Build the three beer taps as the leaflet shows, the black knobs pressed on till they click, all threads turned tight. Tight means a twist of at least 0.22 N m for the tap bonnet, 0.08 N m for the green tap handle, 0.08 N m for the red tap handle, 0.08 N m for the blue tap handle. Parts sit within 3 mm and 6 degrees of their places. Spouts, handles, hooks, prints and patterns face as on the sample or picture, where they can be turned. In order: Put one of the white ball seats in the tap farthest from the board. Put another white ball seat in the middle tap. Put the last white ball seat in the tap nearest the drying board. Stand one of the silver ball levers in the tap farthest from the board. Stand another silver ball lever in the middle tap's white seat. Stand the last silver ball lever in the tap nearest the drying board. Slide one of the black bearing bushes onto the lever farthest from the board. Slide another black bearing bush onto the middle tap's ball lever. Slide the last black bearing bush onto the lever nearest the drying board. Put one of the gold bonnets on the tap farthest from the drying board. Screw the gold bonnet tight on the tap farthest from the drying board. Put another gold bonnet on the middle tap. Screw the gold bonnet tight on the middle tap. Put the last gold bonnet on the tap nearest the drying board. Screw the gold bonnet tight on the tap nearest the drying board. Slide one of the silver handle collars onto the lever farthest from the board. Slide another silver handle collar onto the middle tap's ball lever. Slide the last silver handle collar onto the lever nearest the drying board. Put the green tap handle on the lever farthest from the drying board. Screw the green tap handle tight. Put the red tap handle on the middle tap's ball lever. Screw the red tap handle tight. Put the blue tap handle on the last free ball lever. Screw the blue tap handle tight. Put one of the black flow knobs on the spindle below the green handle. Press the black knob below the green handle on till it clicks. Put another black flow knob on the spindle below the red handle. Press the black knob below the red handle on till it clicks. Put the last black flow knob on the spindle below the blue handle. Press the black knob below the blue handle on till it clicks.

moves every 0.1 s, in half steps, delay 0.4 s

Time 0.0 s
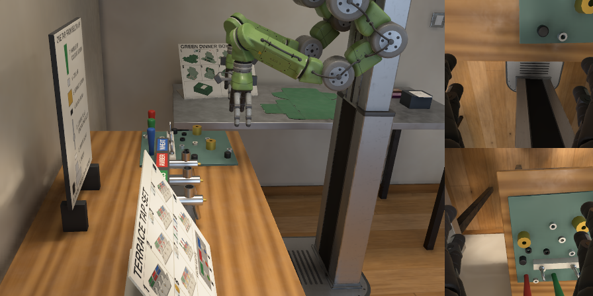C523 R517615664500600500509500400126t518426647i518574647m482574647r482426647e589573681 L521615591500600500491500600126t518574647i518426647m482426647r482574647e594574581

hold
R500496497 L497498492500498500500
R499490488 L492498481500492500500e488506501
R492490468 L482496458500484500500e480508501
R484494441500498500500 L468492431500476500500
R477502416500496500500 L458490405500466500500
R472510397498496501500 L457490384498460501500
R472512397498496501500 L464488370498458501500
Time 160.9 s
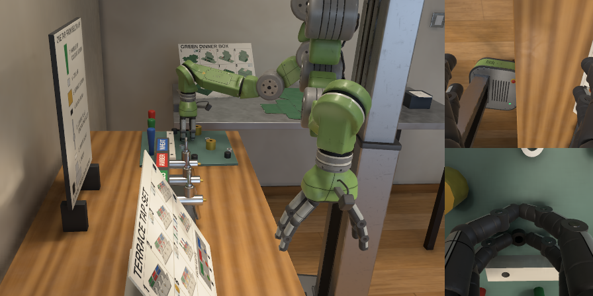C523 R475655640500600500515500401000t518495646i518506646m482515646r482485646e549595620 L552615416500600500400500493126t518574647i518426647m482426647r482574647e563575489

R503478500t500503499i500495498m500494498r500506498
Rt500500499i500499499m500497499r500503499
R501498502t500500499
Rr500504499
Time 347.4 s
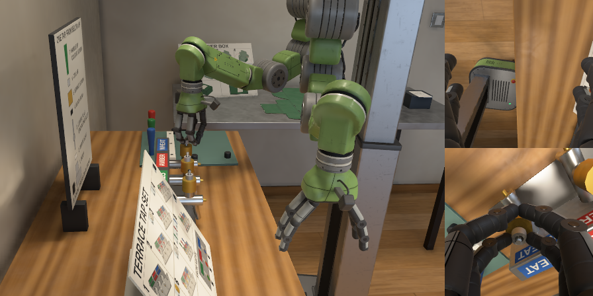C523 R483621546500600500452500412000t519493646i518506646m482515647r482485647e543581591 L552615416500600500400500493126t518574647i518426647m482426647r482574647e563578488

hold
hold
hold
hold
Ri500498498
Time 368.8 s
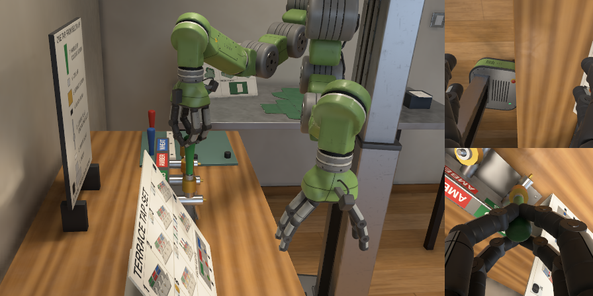C523 R486599494500600500562500421000t519495645i518506646m482505646r482494645e529561553 L552615416500600500400500493126t518574647i518426647m482426647r482574647e563578489

R502496503500604500500
R502496503500604500500
R502496503500604500500
R502496503500604500500
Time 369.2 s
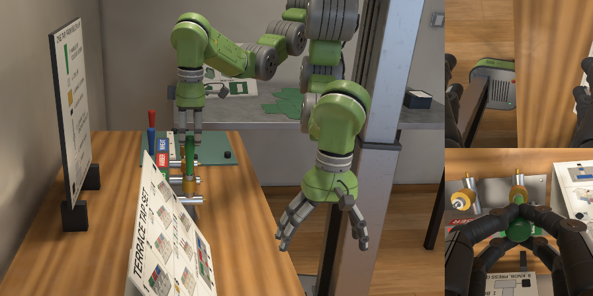C523 R486599494500600500487500401000t519495645i518506646m482505646r482494645e529562553 L552615416500600500400500493126t518574647i518426647m482426647r482574647e563578489

R504496502501598502500
R504496502501560502500
R504496502498520501500
hold
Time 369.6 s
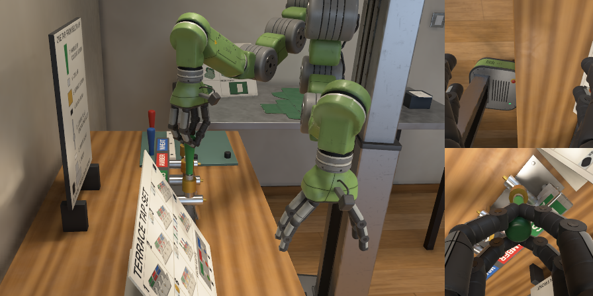C523 R486599494500600500415500447000t519495645i518505646m482505646r482494646e528563553 L552615416500600500400500493126t518574647i518426647m482426647r482574647e563578489

hold
Rt499515492i500476486r500523487
Rt499509495i500484491m500484491r500516492
R504496502500498500500t499497499i500499498m500500498r500501498
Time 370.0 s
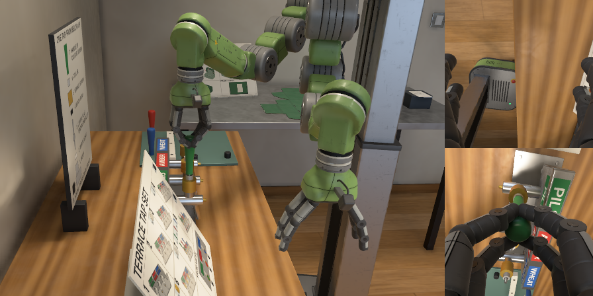C523 R486599494500600500404500472000t519495645i518505646m482505646r482494646e529563553 L552615416500600500400500493126t518574647i518426647m482426647r482574647e563578489

Rt499489502i500511501m500511501r500490501
R504496502500498500500t499488502i500513501m500513501r500489501
R504496502500490500500t499488502i500514501m500514501r500488501
R504498505500454500500t500494501i500508501m500508501r500491501
R504500505500416500500t500499500i500502500m500502500r500498500
R502500503500400500500t500502500i500499500m500499500r500501500
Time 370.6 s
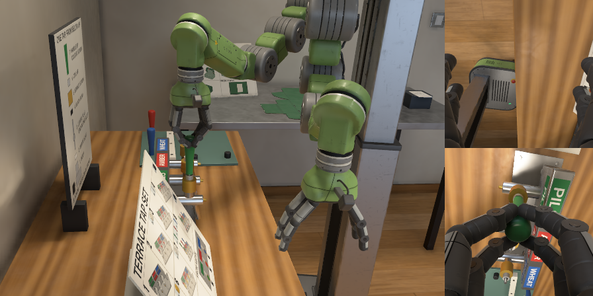C523 R486599494500600500404500471010t519486646i518512646m482512646r482487646e529563553 L552615416500600500400500493126t518574647i518426647m482426647r482574647e563578489

R502498503500398500500i500498500m500498500
R504498505500398500500
R502498503500396500500r500501500
R502498503500396500500
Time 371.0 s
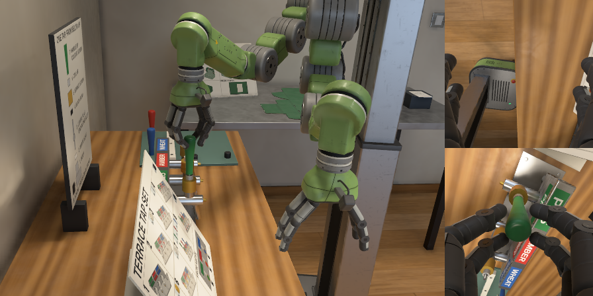C523 R486599493500600500432500426022t518481647i518519647m482519647r482481647e529563553 L552615416500600500400500493126t518574647i518426647m482426647r482574647e563578489

R502498503500396500500
R502498503500396500500
R502498503500396500500
R502498503500398500500
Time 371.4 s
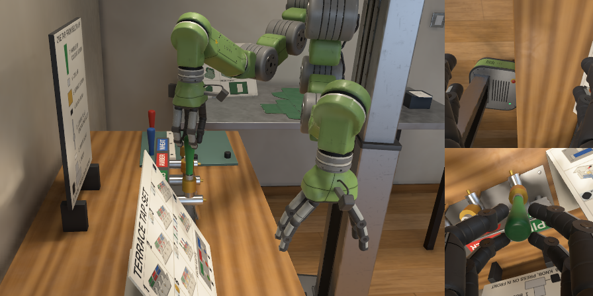C523 R486599494500600500504500400019t518483647i518518647m482518647r482482646e529562553 L552615416500600500400500493126t518574647i518426647m482426647r482574647e563578489

R504498505500396500500
R504498505500396500500
R502498503500396500500
R504498502500398500500
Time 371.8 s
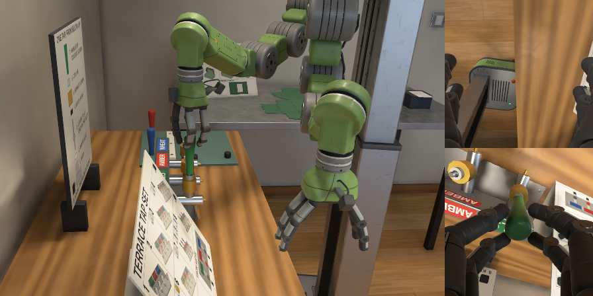C523 R486599494500600500574500433019t518483647i518518647m482518647r482482646e529560553 L552615416500600500400500493126t518574647i518426647m482426647r482574647e563578489

R504496502498398501500
R502498503498396501500
R502498503500396500500
R502498503500396500500
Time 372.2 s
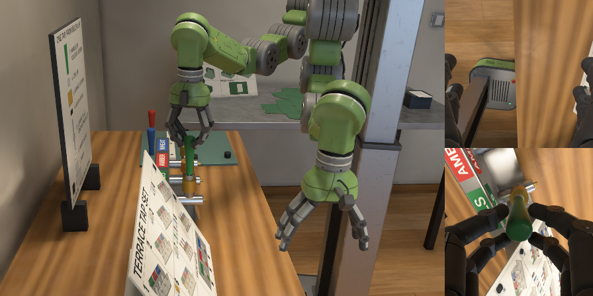C523 R486599494500600500600500505019t518483647i518518647m482518647r482482646e529557554 L552615416500600500400500493126t518574647i518426647m482426647r482574647e563578489

R504498502500396500500
R502498503500398500500
R502498503498398501500
R502498503498396501500
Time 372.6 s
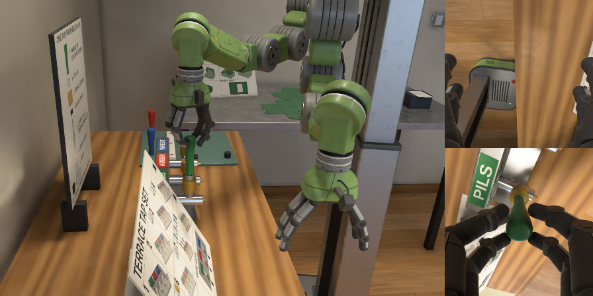C523 R486599494500600500566500575019t518483647i518518647m482518647r482482646e530555555 L552615416500600500400500493126t518574647i518426647m482426647r482574647e563578489

R502498503500396500500
R502498503500396500500
R501498502500396500500e500486500
R501498502500398500500
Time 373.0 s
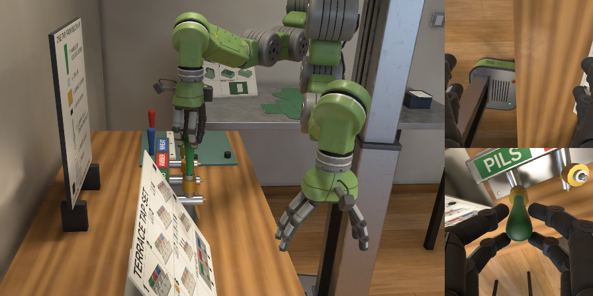C523 R486599494500600500504500600019t518483647i518518647m482518647r482482646e531551555 L552615416500600500400500493126t518574647i518426647m482426647r482574647e563578489

R504498502500404500500
R502498503500440500500
hold
R502498503
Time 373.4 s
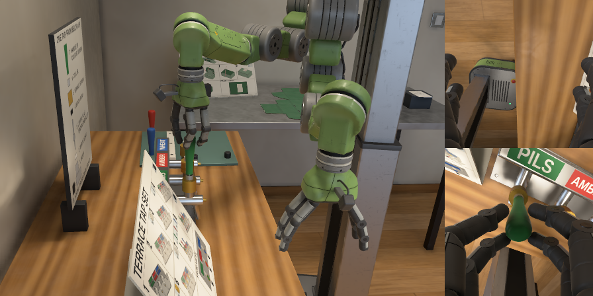C523 R486599494500600500431500573019t518483647i518518647m482518647r482482646e531548556 L552615416500600500400500493126t518574647i518426647m482426647r482574647e563578489

R502500503500500500500
R502498503
hold
Rt500504500i500497500m500497500r500502500
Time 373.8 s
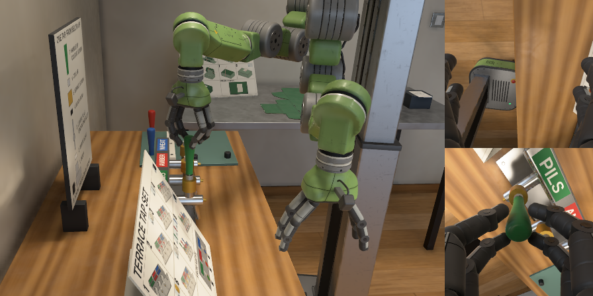C523 R486599494500600500410500544019t518483647i518518647m482518647r482482646e531546556 L552615416500600500400500493126t518574647i518426647m482426647r482574647e563578489

Rt500506500i500495500m500495500r500505500
Rt500506500i500495500m500495500
R504498502498502501500t500506500i500495500m500495500r500505500
R504498502498510501500t500506500i500495500m500495500r500505500
R502500503500546500500t500506500i500495500m500495500r500505500
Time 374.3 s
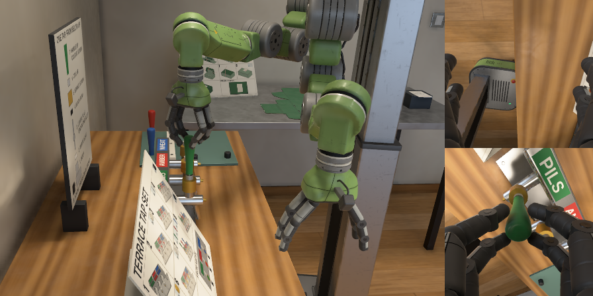C523 R486599494500600501410500544014t518486647i518516647m482516647r482484646e531546556 L552615416500600500400500493126t518574647i518426647m482426647r482574647e563578489

R502500503500582500500t500501499i500494500m500499500r500505500
R502498503500600500500t500505498i500495498m500494498r500504498
R502500503500604500500t500511494i500486493m500484493r500514493
R502500503500604500500t500519491i500477487m500475487r500523488
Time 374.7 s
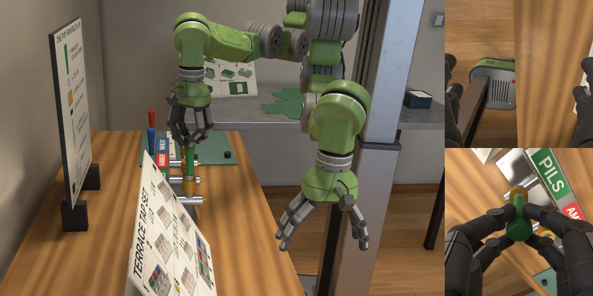C523 R486599494500600500423500564002t519492648i518510647m482512647r482490647e531547556 L552615416500600500400500493126t518574647i518426647m482426647r482574647e563578489

R502498503500604500500t500519489i500475485m500474485r500525486
R504496502500604500500t499517491i500476486m500476486
R502496503500604500500m500477487r500522487
R501496502500604500500
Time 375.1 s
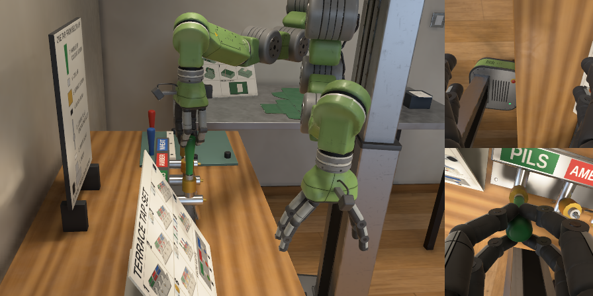C523 R486600494500600500481500598000t519495646i518507646m482508646r482492645e530552555 L552615416500600500400500493126t518574647i518426647m482426647r482574647e563578489

R501496502500604500500
R502496503501604502500i500476487
R502496503501604502500
R502496503500604500500
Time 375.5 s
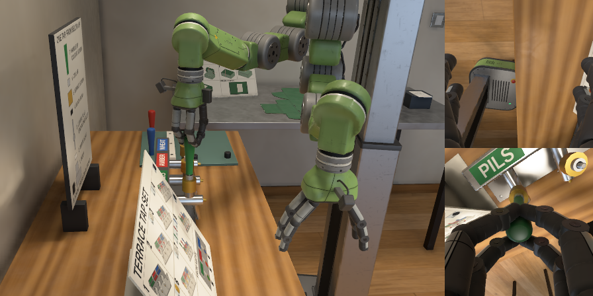C523 R486600494501600500565500576000t519496645i518507646m482506645r482494645e530555555 L552615416500600500400500493126t518574647i518426647m482426647r482574647e563578489

R502496503498604501500
R502496503500604500500
R504496502500604500500
R504496502500604500500
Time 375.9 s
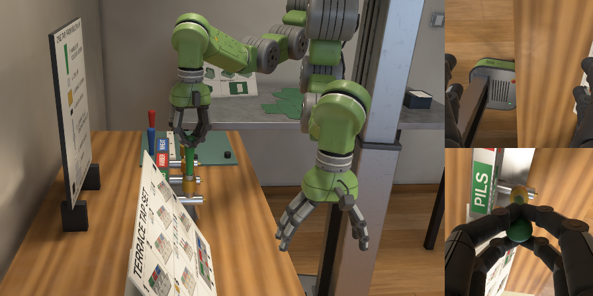C523 R486600494500600500598500517000t519496645i518507646m482506645r482494645e529558554 L552615416500600500400500493126t518574647i518426647m482426647r482574647e563578489

R502496503500604500500
R502496503500604500500r500522488
R504496502500604500500
R504496502500604500500
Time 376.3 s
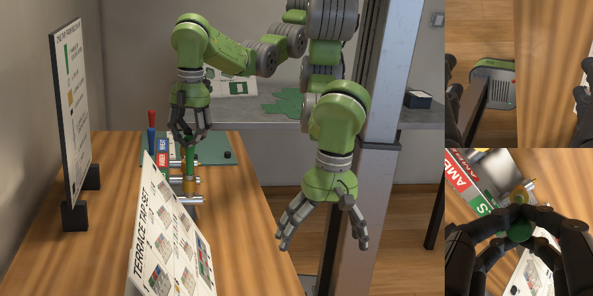C523 R486600494500600500581500442000t519496645i518507646m482506645r482494645e529560554 L552615416500600500400500493126t518574647i518426647m482426647r482574647e563578489

R502496503500604500500
R502496503500604500500
R504496502501604502500
R504496502501604502500
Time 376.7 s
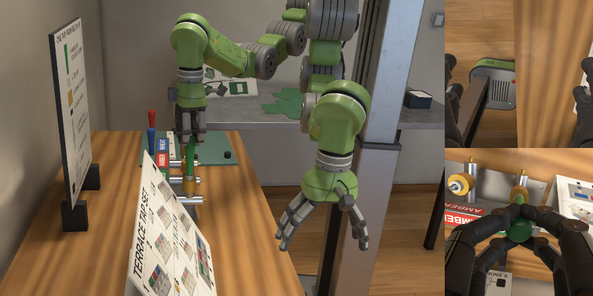C523 R486600494501600500516500401000t519496646i518507646m482506645r482494645e529562553 L552615416500600500400500493126t518574647i518426647m482426647r482574647e563578489

R502496503498604501500
R502496503498604501500
R502496503500596500500
R504496502500560500500
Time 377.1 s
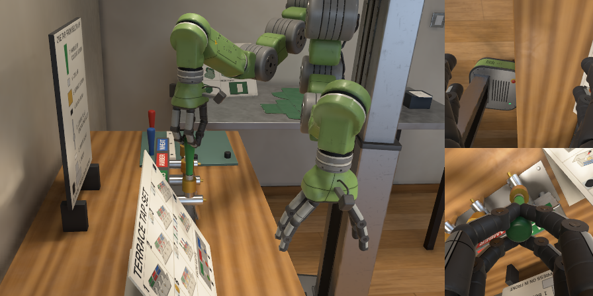C523 R486600494500600501441501420000t519496646i518507646m482506645r482494645e529562553 L552615416500600500400500493126t518574647i518426647m482426647r482574647e563578489

hold
hold
hold
Rt499514492i500479488m500481489r500519489
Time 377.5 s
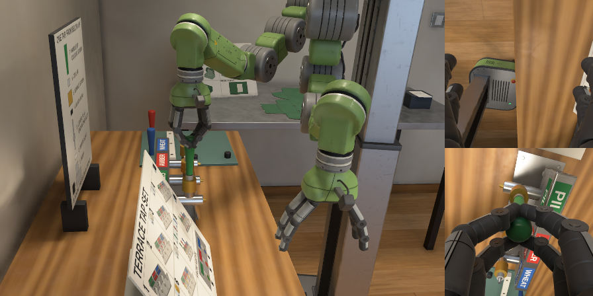C523 R486600494500600500404500473000t519496646i518507646m482506645r482494645e529563553 L552615416500600500400500493126t518574647i518426647m482426647r482574647e563578489

Rt499503497i500491495m500493496r500508496
Rt499491500i500505499m500506500r500494500
R502496503500498500500t499487501i500511501m500511501r500489501
Rt499486502i500512502m500512502r500488502
R504498502500490500500t499489502i500511502m500511502r500489502
R504500502500454500500t500497501i500504501m500504501r500495501
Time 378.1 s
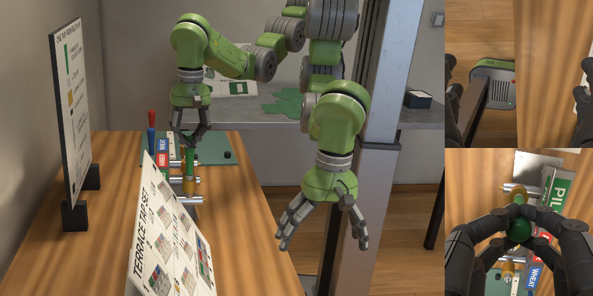C523 R486600494500600500404500473000t519494645i518507645m482507645r482493645e529563553 L552615416500600500400500493126t518574647i518426647m482426647r482574647e563578489

R502498503500416500500t500501500i500501500r500499500
R502498506500398500500i500498500m500499500r500502500
R504498505500394500500m500499500
R502498503500394500500
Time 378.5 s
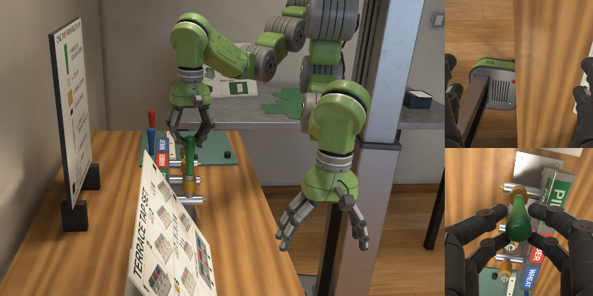C523 R486600493500600500413500450023t518480647i518519647m482519647r482480647e528563553 L552615416500600500400500493126t518574647i518426647m482426647r482574647e563578489

R502498503500394500500
R502498503498394501500
R504498505500394500500
R502498503500394500500
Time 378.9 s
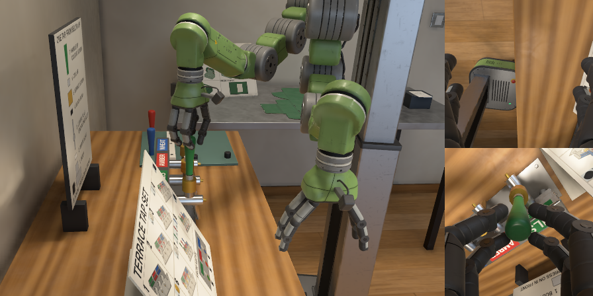C523 R486600494500600500466500406019t518482647i518518647m482518647r482482647e529562553 L552615416500600500400500493126t518574647i518426647m482426647r482574647e563578489

R504498502500394500500
R504498502500396500500
R502498503500394500500
R502498503500394500500
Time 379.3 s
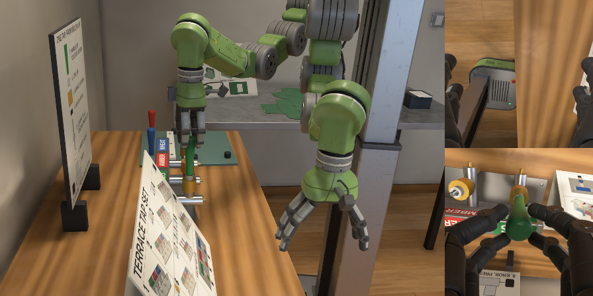C523 R486600494500600500545500411019t518482647i518517647m482518647r482482647e529561553 L552615416500600500400500493126t518574647i518426647m482426647r482574647e563578489

R502498503500396500500
R502498503500396500500
R502498503500394500500
R502498503500394500500
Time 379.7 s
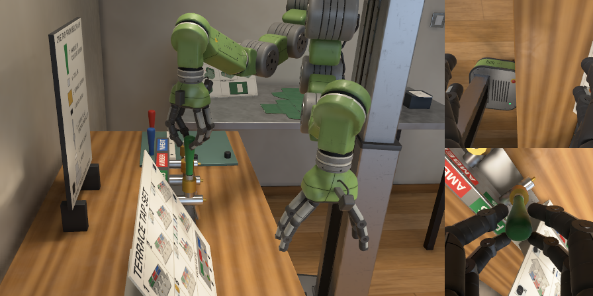C523 R486600494500600500598500480019t518482647i518517647m482518647r482483647e529559554 L552615416500600500400500493126t518574647i518426647m482426647r482574647e563578489

R504498502500402500500
R504498502498438501500
hold
hold
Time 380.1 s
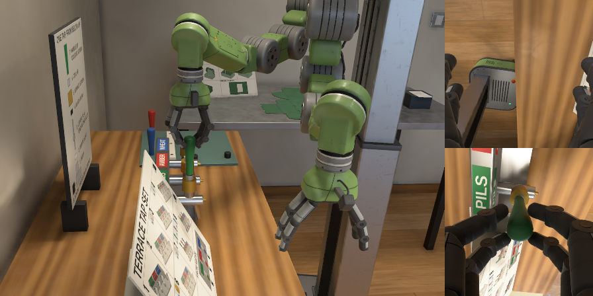C523 R486600494500600501588499548019t518482647i518517647m482518647r482483647e530556554 L552615416500600500400500493126t518574647i518426647m482426647r482574647e563578489

hold
Rt500506500i500494500m500495500r500506500
hold
Rt500506500i500494500m500495500
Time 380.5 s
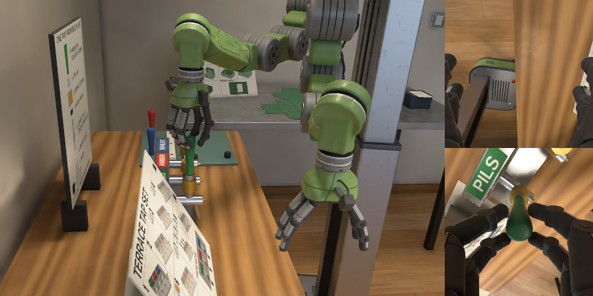C523 R486600494500600500572500570019t518482647i518517647m482518647r482483647e530556555 L552615416500600500400500493126t518574647i518426647m482426647r482574647e563578489

R502498503500510500500t500506500i500494500m500495500r500506500
R502498503500548500500t500506500i500499500m500495500r500506500
R502498503500586500500t500501500m500495500r500506500
R502498503500604500500t500505498i500493497m500494498r500506498
R502498503500608500500t500513494i500481492m500483492r500517492
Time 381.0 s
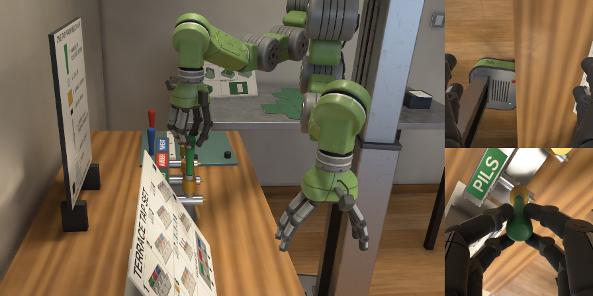C523 R486600494500600500574500567007t518489647i518512647m482513647r482488647e530556555 L552615416500600500400500493126t518574647i518426647m482426647r482574647e563578489

R504498502500608500500t500520490i500471485m500474485r500526485
R504498502500608500500t500521488i500470482m500472483r500528482
R502496503500608500500i500472483r500527483
R502496503500608500500t499518490m500475485
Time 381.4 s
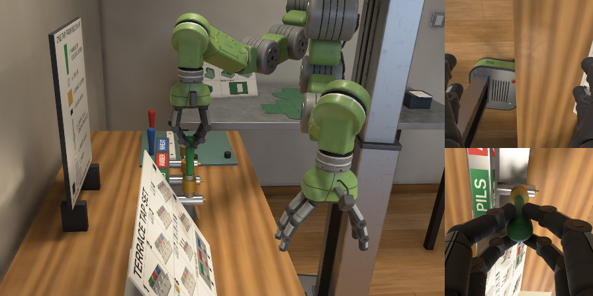C523 R486600494500600500600500491000t519494646i518508646m482508646r482494646e529558554 L552615416500600500400500493126t518574647i518426647m482426647r482574647e563578489

R502496503498608501500
R502496503498610501500
R502496503500608500500
R502496503500608500500
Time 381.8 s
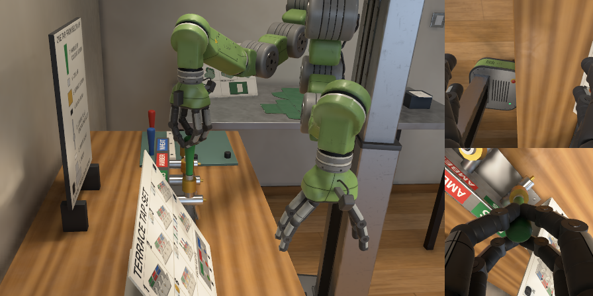C523 R486600494500600500569500428000t520496645i518506646m482506645r482494646e529561553 L552615416500600500400500493126t518574647i518426647m482426647r482574647e563578489

R502496503500608500500
R504496502500600500500
R502496503500562500500t499515492i500476486m500479488r500523486
R502496503500522500500t499513493i500479489m500482490r500520489
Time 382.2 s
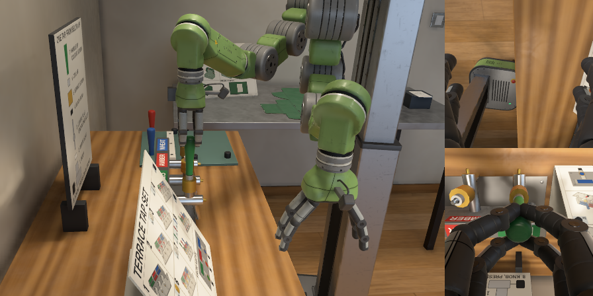C523 R486600494500600500483500401000t520496645i518506646m482506645r482495646e529562553 L552615416500600500400500493126t518574647i518426647m482426647r482574647e563578489

Rt499515492i500477487m500479488r500522487
Rt499517491i500474485m500476487r500525485
Rt499518490i500473484m500475486r500526484
hold
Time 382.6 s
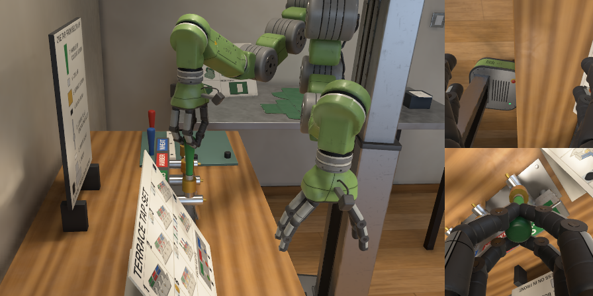C523 R486600494501600500448500415000t520495645i518506646m482506645r482495646e529563553 L552615416500600500400500493126t518574647i518426647m482426647r482574647e563578489

R502494503m500475485
R504494505
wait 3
R505494503500544500500
R504494502501580502500
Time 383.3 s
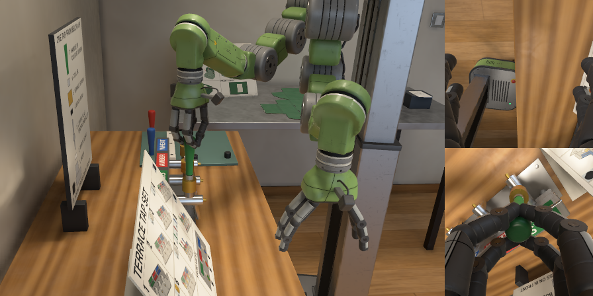C523 R486600494501600500448500415000t520495645i518506646m482506645r482495646e529563553 L552615416500600500400500493126t518574647i518426647m482426647r482574647e563578489

R502494503501558502500
R504494505498522501500
hold
hold
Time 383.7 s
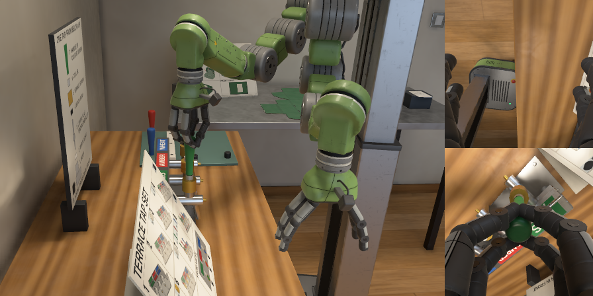C523 R486600494500600500426501433000t520494646i518504645m482507645r482497645e529563553 L552615416500600500400500493126t518574647i518426647m482426647r482574647e563578489

hold
hold
R504492505
hold
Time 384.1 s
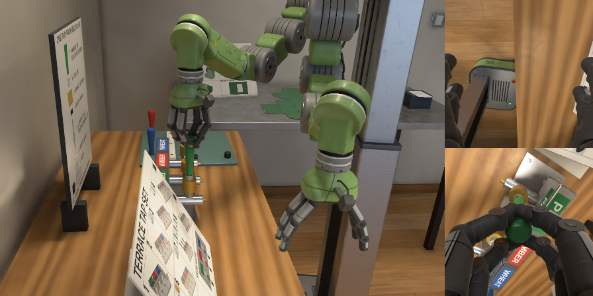C523 R486600494500600500420500440000t520494646i518503645m482508645r482498645e529563553 L552615416500600500400500493126t518574647i518426647m482426647r482574647e563578489

hold
R504490505m500473485
R504488505t499512493i500485490m500481490r500513491
R504486505t499498498i500502498m500498498r500496499
R504484505t499488500i500515501m500510501r500484502
R505480503t499488501i500518502m500511501r500481502
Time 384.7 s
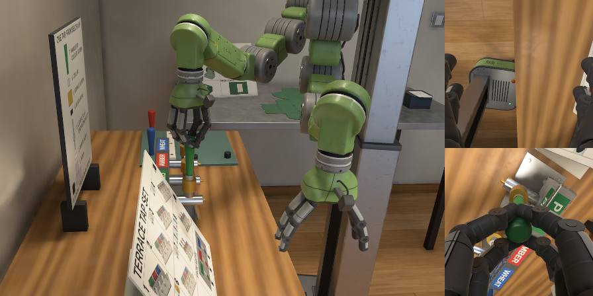C523 R486600494500600500420500440000t520494646i518503645m482508645r482498645e529563553 L552615416500600500400500493126t518574647i518426647m482426647r482574647e563578489

R504474505i500520502m500509501r500478502
R507474505i500513501r500483501
R504468505i500503500r500496500
R499454511502496499500i500498500r500502500
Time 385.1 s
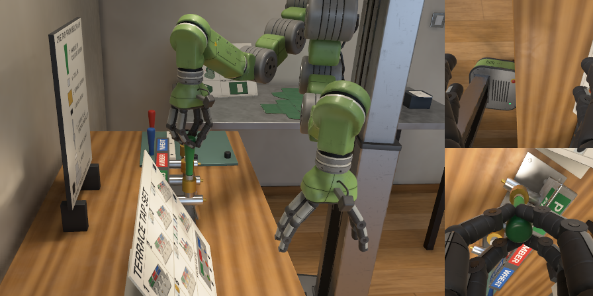C523 R485598494500600500420500440011t519484646i518511645m482515646r482490645e529563553 L552615416500600500400500493126t518574647i518426647m482426647r482574647e563577489

R494448525502490499500r500505500
R488464550500480500500
R483488575498470501500
R477508597500460500500
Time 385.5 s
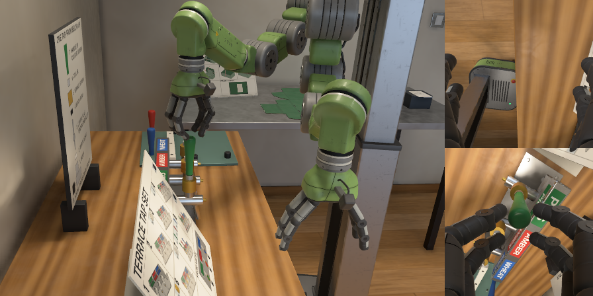C523 R486591495500600500420500440025t519480647i518522646m482520646r482477646e528556553 L552615416500600500400500493126t518574647i518426647m482426647r482574647e563578489

R470520610500452500500
R466526616500448500500
R466528616501448502500
R468528614503448500500
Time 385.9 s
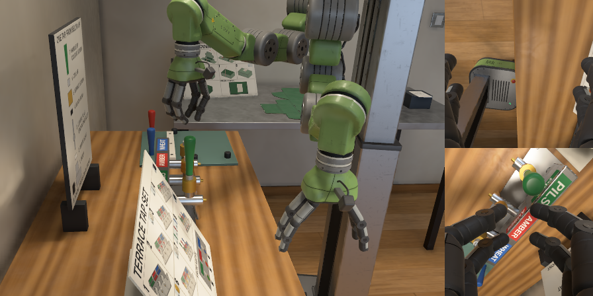C523 R481588509500600500435500424023t519480647i518520646m482520646r482480646e529553564 L552615416500600500400500493126t518574647i518426647m482426647r482574647e563578489

R466528616502448499500
R466528616500448500500
R466528616501450502500
R466528616503450500500
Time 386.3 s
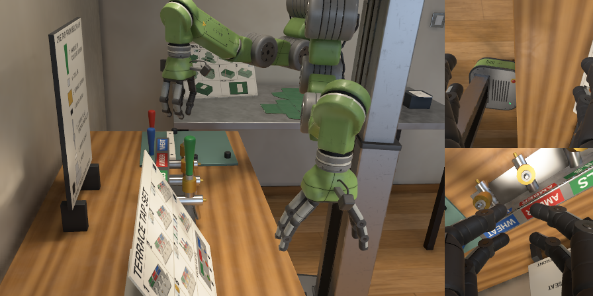C523 R474594535500600500469500405023t519480647i518520646m482520646r482480646e531559580 L552615416500600500400500493126t518574647i518426647m482426647r482574647e563578488

R466528616503448500500
R466528616501448502500
R468530614500450500500
R468528614500450500500
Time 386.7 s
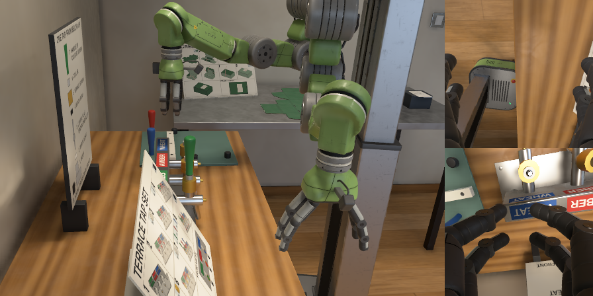C523 R466602563500600500513500401023t519480647i518520646m482520646r482480646e532562593 L552615416500600500400500493126t518574647i518426647m482426647r482574647e563578488

R468528614501448502500
R469530616501448502500
R468528614501450502500
R468528614501450502500
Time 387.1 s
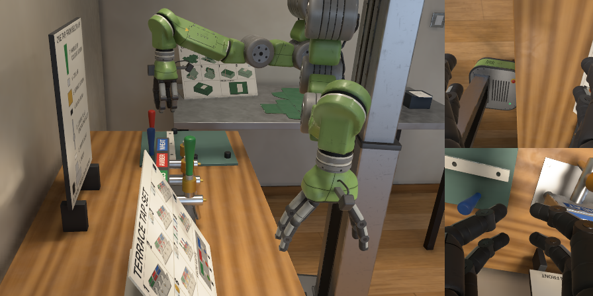C523 R458608588501600499550499413023t519480647i518520646m482520646r482480646e531563604 L552615416500600500400500493126t518574647i518426647m482426647r482574647e563578488

R468528614501448502500e477478541 Le500502500
R468528614501448502500e472482542
R468528614501450502500e466496544
R468530614501450502500
